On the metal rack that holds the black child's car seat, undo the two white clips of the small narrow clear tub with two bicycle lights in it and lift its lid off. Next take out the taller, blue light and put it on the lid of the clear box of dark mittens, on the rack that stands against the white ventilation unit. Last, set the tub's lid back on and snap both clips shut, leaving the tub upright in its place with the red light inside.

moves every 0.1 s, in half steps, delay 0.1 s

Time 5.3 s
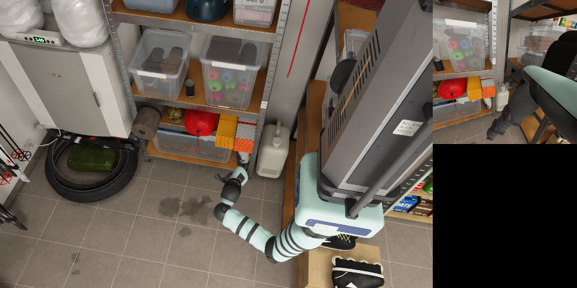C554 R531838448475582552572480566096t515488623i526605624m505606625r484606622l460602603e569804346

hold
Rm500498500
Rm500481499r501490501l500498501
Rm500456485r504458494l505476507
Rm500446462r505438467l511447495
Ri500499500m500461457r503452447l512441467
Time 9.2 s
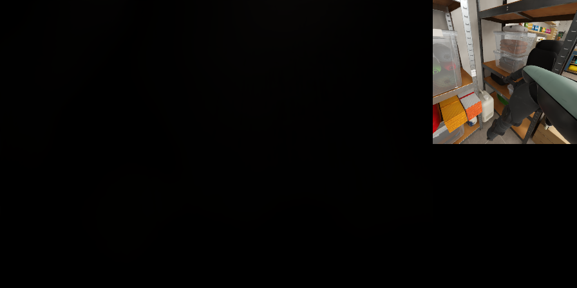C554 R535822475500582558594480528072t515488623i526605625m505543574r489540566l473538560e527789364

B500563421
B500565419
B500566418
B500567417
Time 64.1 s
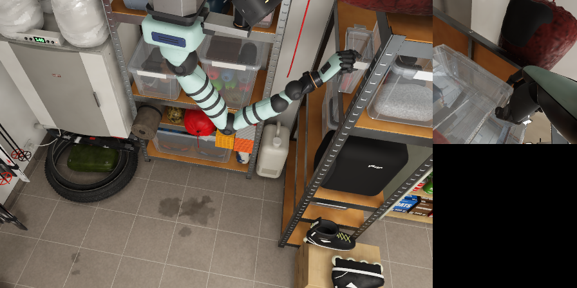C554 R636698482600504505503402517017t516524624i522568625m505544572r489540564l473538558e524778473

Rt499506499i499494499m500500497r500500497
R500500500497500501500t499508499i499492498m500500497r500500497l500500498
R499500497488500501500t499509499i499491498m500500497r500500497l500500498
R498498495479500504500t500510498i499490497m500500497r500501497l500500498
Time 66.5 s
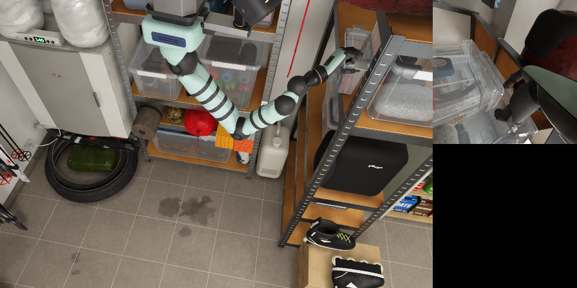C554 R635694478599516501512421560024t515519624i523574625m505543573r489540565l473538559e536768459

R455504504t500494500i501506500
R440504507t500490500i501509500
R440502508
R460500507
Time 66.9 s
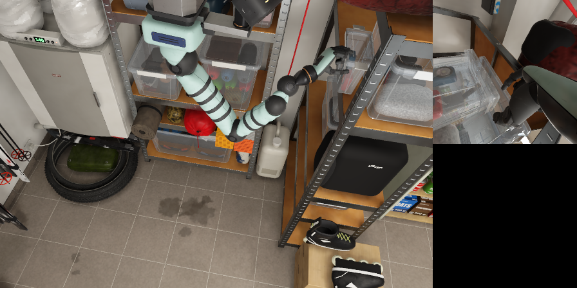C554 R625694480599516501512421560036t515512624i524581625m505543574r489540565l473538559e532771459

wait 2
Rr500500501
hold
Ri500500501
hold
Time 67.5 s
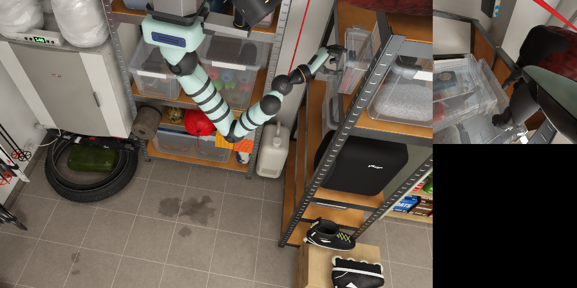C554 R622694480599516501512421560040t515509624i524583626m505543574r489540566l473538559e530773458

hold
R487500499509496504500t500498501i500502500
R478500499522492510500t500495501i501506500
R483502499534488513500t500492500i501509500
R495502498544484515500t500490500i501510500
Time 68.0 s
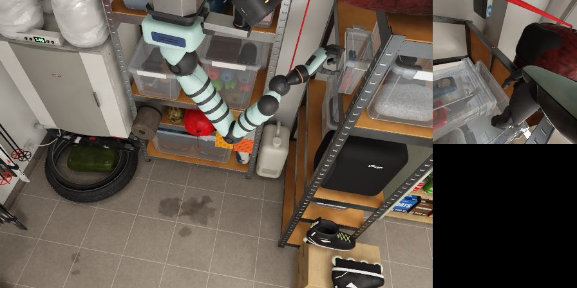C554 R619695480598520507514416552045t515505625i524588626m505543574r489540566l473538559e529773458

R499502497547482518500t500489500i501510500
R501502498547482518500t500490499i501510499
R501502498547482516500t500492498i501508498
R501504498547482516500i500505499
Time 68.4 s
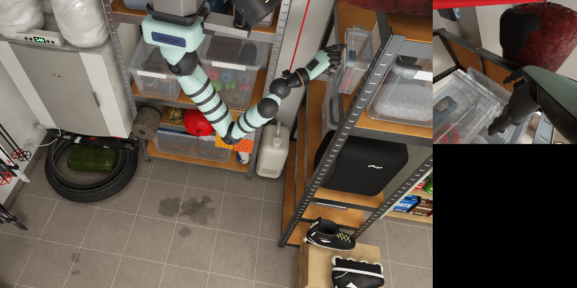C554 R618695481591527531522404518067t515491624i526602625m505543574r489540566l473538559e527774457

R501504498547482518500
R501504498547482518500
R501506498547484518500
R503506499547484518500
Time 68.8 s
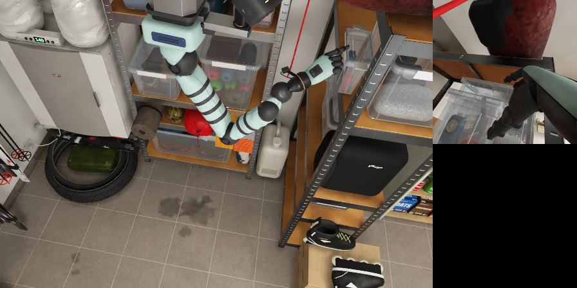C554 R618696481583525550533406491071t515488623i526605625m505543574r489540566l473538559e525775457

R503506499547482516500
R500506500546482516500
R500506500545484517500
R502506501547484518500
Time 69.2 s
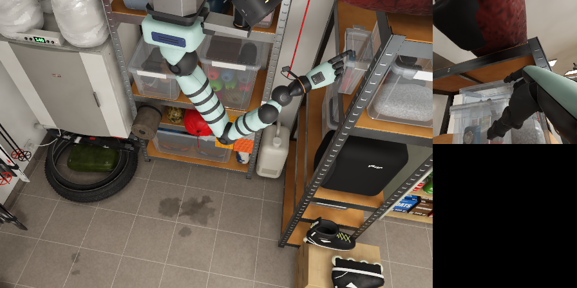C554 R618697482571512569550422462071t515488623i526605625m505543574r489540566l473538559e523777459

R502506501547482516500
R502508501547482516500
R502508501547482518500
R501508503547482518500
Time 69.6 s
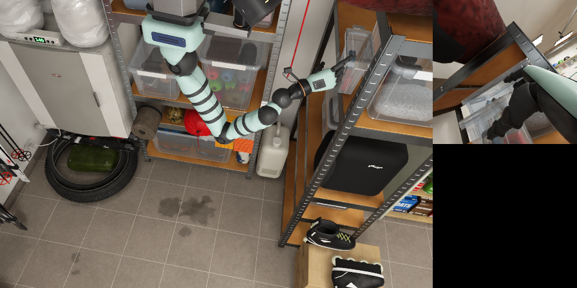C554 R618698482562497578564444447071t515488623i526605625m505543574r489540566l473538559e521778461

R505506502544484515500
R513506501537486514500
R529504498524492510500
R549502493511498505500
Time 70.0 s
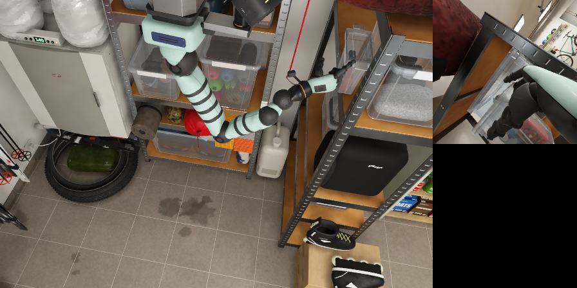C554 R620699483554479581575469442071t515488623i526605625m505543574r489540566l473538559e519779463

R556500492
R556500492
R553502495
R546504494500500500500
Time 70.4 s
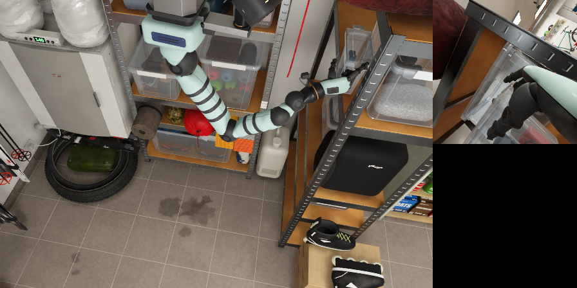C554 R633699481554477581576471442071t515488623i526605625m505543574r489540566l473538559e527775462

R534508497501500498500
R525516502503498499500
R518516504503492503500
R516512503503486508500
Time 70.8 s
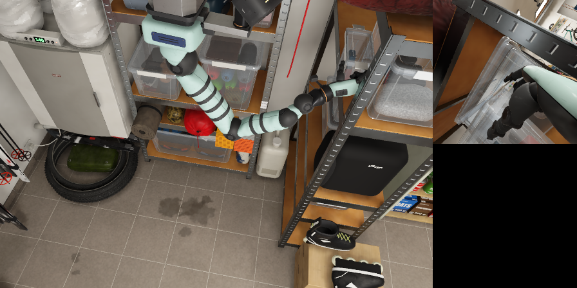C554 R639701481551476582578472444071t515488623i526605625m505543574r489540566l473538559e530773462

R515506505503482508500
R511502509502480505500
R509500510501480503500
R507500514501480503500
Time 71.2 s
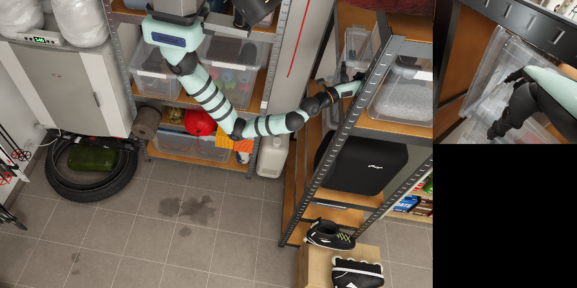C554 R642702483540476589586476455071t515488623i526605625m505543574r489540566l473538559e535769458

hold
R501500503500496500500
hold
Ri500499500
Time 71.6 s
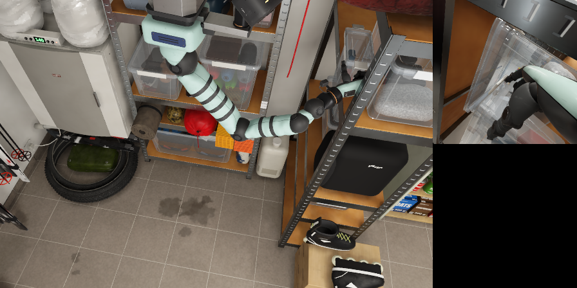C554 R642702484535476591588477460071t515488623i526605624m505543574r489540566l473538559e536767457

hold
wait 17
Rt500506501i499496501
Rt500510501i499491501
Rt500509501
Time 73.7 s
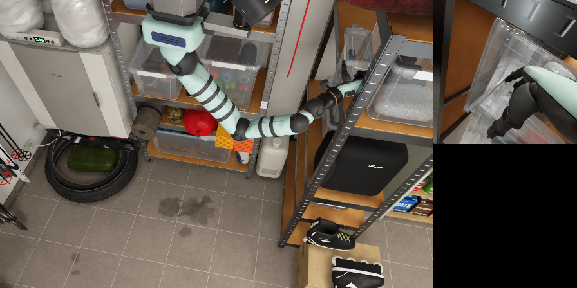C554 R642702484535476591588477460067t515491623i526603625m505543574r489540566l473538559e537767457

Rt500510502i499492502r500500499
Rt500520503i498480504m500500497r500500497l500500498
Rt501532502i498469502
Rt501540501i497462501m500500497r500500497l500500497
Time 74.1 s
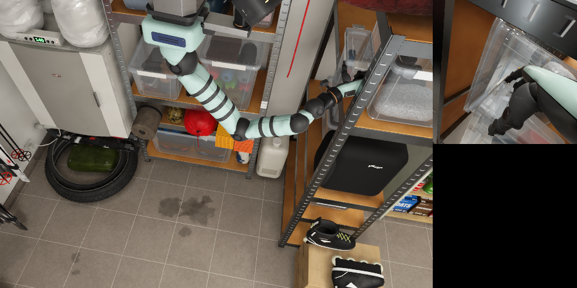C554 R642702484535476591589477460058t515497625i525596627m505543572r489540564l473538558e537767457

Rt502538499i497466499m500500497r500500497
Rt502527497i498474497m500500497r500500497l500500498
Rt503524496m500500497r500500497l500500498
Rt503523496i499478496m500500497r500501497l500500498
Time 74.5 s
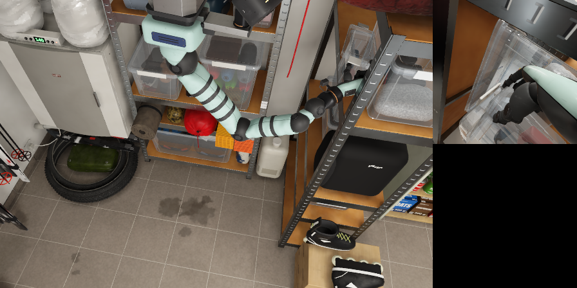C554 R642701484535476591588475460035t514513626i524581628m505543569r489540561l473538555e537767457

Rt503520497i499482497m500500497r500501497l500501498
R500510500t502512498i499490498m500500497r500501497l500501498
Rt502505499i500497500m500500497r500501498l500501498
R500510500t501499499i500502500m500501498
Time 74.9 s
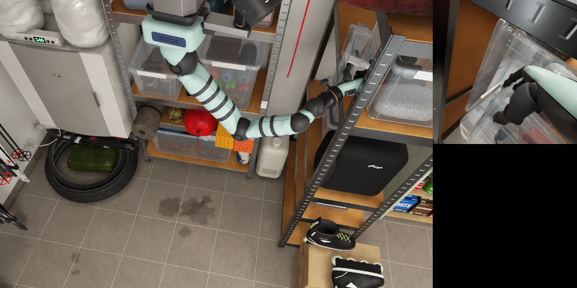C554 R642701484535476591588475460034t514513626i524581626m505543565r488542557l473539553e537767457

Rt501496500i501504500r500501499l500501499
R498510499t501506499i500492499m500501499
Rt500503500i499494500m500500501r500500501l500500501
Rt500491501i501505501m500500506r500499505l500499504
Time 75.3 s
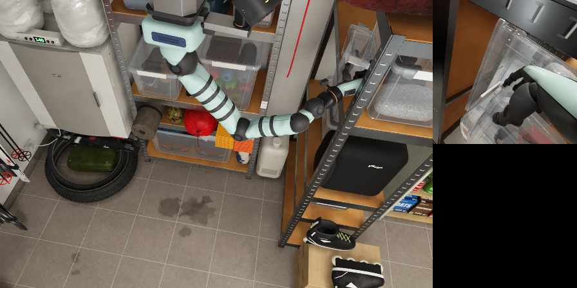C554 R641701485535476591588475460036t515513625i524584626m505545563r488543556l472540551e537767457

Rt500481500i501514500m500498508r500500507l500500506
R500508500t500482499i501514499m500499508r500500507l500499505
Ri501511498m500500506r500499505l500499504
Rr500498503
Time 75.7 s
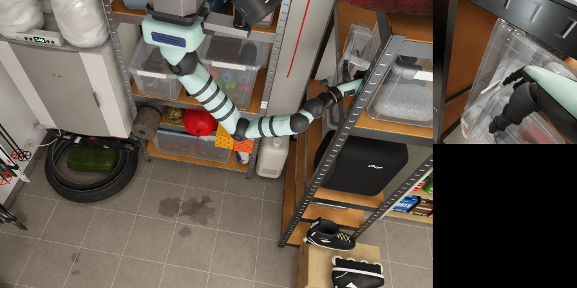C554 R641702484535476591588476460063t515494625i525600626m505543573r489542564l473538558e536767457

Ri500504499
Rr500499501
Ri500499500
Ri500497501
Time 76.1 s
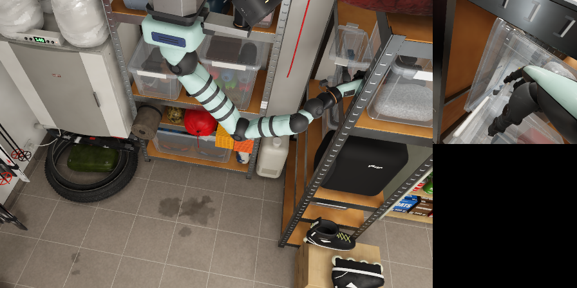C554 R641702484535476591588477460066t515493624i526603625m505543574r489540566l473538559e536767457

Ri500497501
hold
hold
Ri500498500
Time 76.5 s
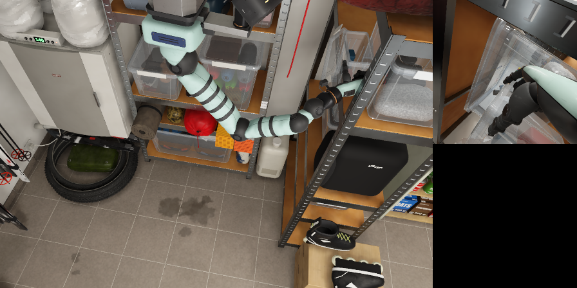C554 R642702484535476591588477460065t515493625i525601626m505543574r489540566l473538559e536767457

hold
hold
hold
hold
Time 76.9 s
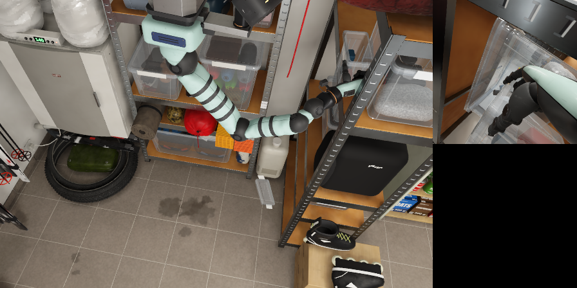C554 R642702485535476591588477460064t515493625i525600626m505543574r489540566l473538559e536767457

hold
hold
hold
hold
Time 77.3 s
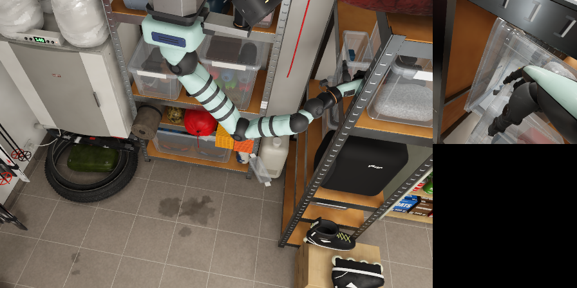C554 R642702485535476591588477460064t515493625i525600626m505543574r489540566l473538559e536767457

hold
hold
hold
hold
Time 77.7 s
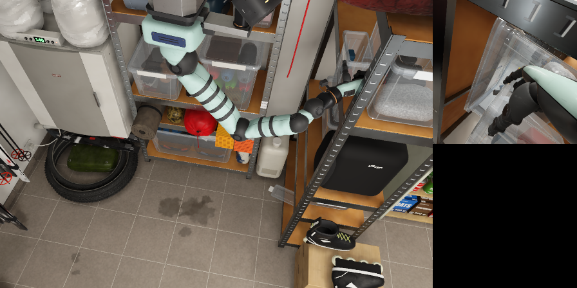C554 R642702485535476591588477460064t515493625i525600626m505543574r489540566l473538559e536767457

hold
hold
hold
hold
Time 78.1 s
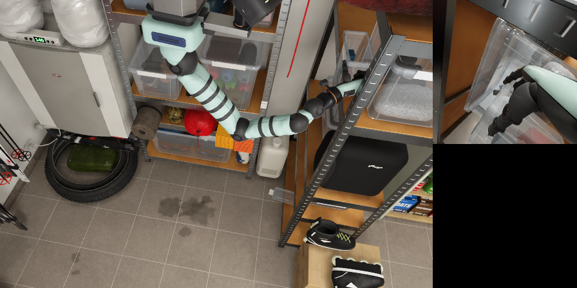C554 R642702485535476591588477460064t515493625i525600626m505543574r489540566l473538559e536767457

hold
hold
R497496501
R494494499
R489492495497502497500
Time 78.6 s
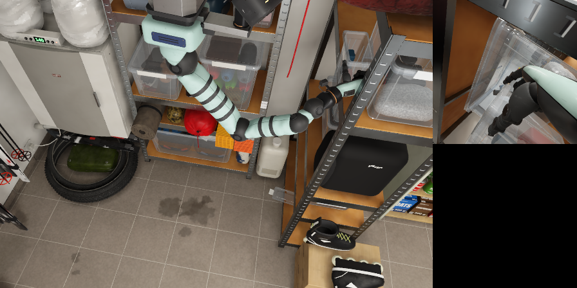C554 R641702485535476591589477460064t515493625i525600626m505543574r489540566l473538559e536767457

R481492494496506494500
R459494495498504495500
R435498498499502497500
R419498500
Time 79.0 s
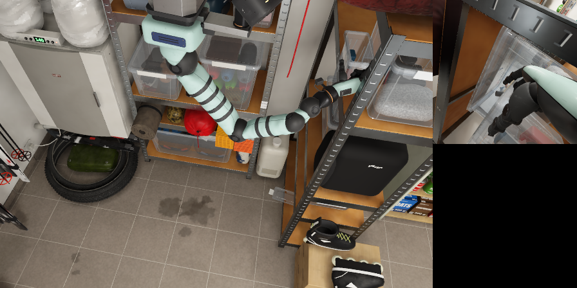C554 R634700483537477590587473458064t515493625i525599626m505543574r489540566l473538559e531771457

R414500502497502497500i500498500
R421510500483508488500t500504500i499495500
R433522499469514480500t500508500i499492500
R454528500462518472500t500510500i499491500
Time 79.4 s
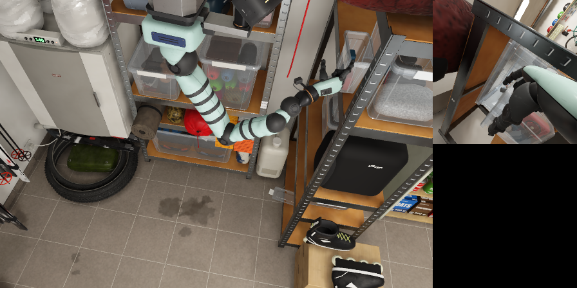C554 R619701483539480590584468456061t515494625i525596626m505543574r489540566l473538559e522777458

R472532499459520469500t500510500i499495500
R480534500457522468500t500503500i499495500
R480536500455522469500t500503500i500496500
R480534500455522469500t500502500
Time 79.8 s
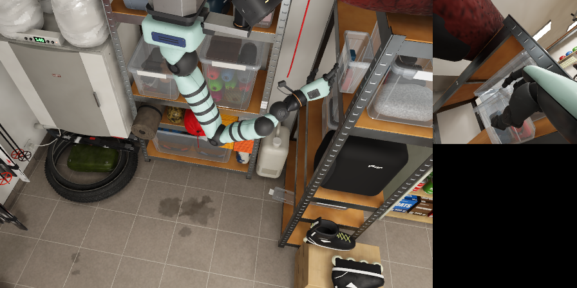C554 R611710483553500585564434460045t515505625i524587626m505543574r489540566l473538559e511782461

R480534500455522469500
R480536502456522470500t500499500
R480536502457522468500t500505500i499492500m500500499r500500499
R480538502455522467500t500498500i500499500m500500499r500501500
